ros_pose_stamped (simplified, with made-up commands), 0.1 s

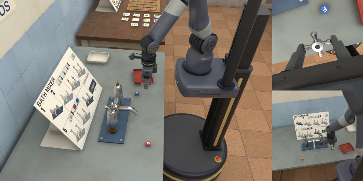R 350 155 941, 0 0 -100, -11 -99 0, 57. Base. Camera 430 1111 1732, -2 -75 -66, -100 1 2
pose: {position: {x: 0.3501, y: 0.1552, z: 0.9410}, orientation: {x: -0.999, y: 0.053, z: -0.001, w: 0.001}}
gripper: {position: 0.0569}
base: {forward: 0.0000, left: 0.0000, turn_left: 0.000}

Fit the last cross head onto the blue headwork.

pose: {position: {x: 0.3843, y: 0.1685, z: 0.9856}, orientation: {x: -0.999, y: 0.053, z: -0.001, w: 0.001}}
gripper: {position: 0.0470}
